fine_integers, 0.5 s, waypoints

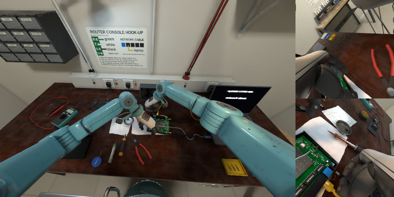R 568 -10 765, -1 -27 -96, 10 96 -26, 0, tips 17 36 106, 19 53 108, 5 40 64. L 406 20 808, 0 0 -100, 30 95 0, 48, tips 14 -14 125, 21 -77 126, 4 -78 125. Base. Head 3 47. Camera 163 5 1325, 68 4 -73, 6 -100 0
56815,-952,76499,1587,31022,-4201,0,1743,3618,10628,1940,5326,10850,547,4020,6363,40623,1965,80780,4788,31041,15,4811,1403,-1430,12525,2113,-7691,12552,408,-7791,12521,0,0,0,602,8147

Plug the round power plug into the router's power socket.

56510,-811,76100,2199,31198,-4343,0,1885,4667,10061,2120,4177,10089,550,4010,6361,39955,-1140,77162,4780,31115,-12,4775,1437,-1396,12528,2110,-7710,12554,405,-7774,12517,-6,-23,-3,577,8148
